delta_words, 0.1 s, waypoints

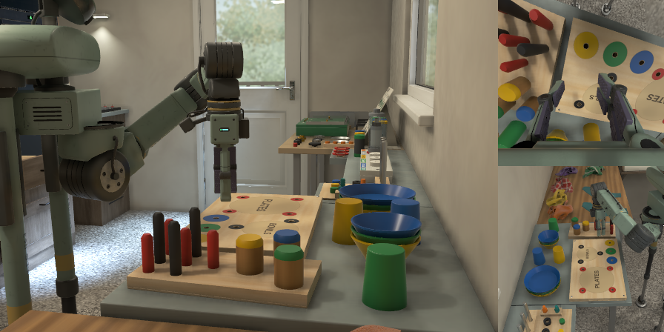R -49 224 1002, 0 100 1, -5 -1 100, 57. Base. Camera 351, 0 18 98, 100 1 0

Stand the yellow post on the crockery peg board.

R right 21 near 74 tipaway 0 B500500500
